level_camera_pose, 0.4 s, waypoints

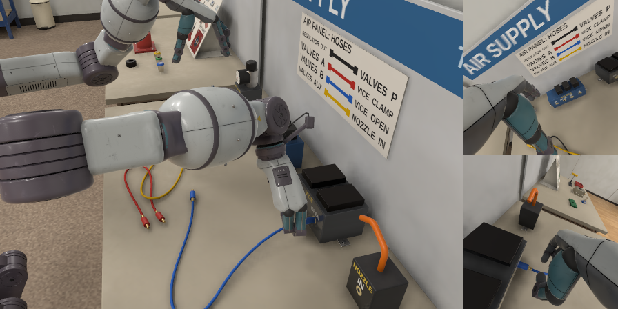R 132 624 645, 13 97 19, 15 17 -97, 14, tips 24 34 133, 26 82 135, 9 54 93. L -86 366 1034, 0 100 0, -92 0 -38, 119, tips 21 14 152, 30 -130 154, 6 -130 154. Base. Camera 678, 0 56 83, 100 1 0
R533656411513597519515517403014t500500500i500500500m500500500 L478592509500600500408500462119t500500500i500500500m500500500 B500500500

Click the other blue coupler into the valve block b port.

R503633401513597519523516404015m500500499 L478591508500600500408500462119
